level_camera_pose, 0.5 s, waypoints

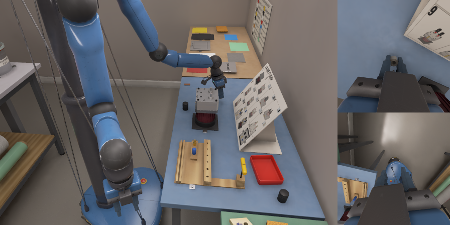R -141 648 419, -1 100 0, -94 0 -35, 40. L 290 780 1244, 24 97 3, 15 0 -99, 20. Base. Camera 1650, -2 59 81, 100 3 0
R465662355499600500406500465040 L573695561524597503515500401020 B500500500

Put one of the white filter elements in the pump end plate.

L570663529524597497487500401017
